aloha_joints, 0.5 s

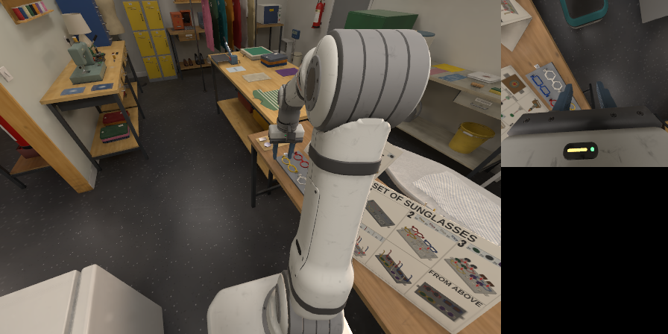R joints 15 13 109 0 58 -5, 504 -117 1163, 0 0 -100, 18 98 0, 45. Torso joints 601. Base. Head -14 44. Camera 2 130 1636, 69 -17 -70, -24 -97 0
[0.258, 0.227, 1.910, 0.004, 1.005, -0.080, 0.41, 0.601, 0.000, 0.000, 0.000, -0.244, 0.774]

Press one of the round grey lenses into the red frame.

[0.260, 0.225, 1.912, 0.005, 1.005, -0.081, 0.41, 0.601, 0.113, 0.001, 0.050, -0.244, 0.774]
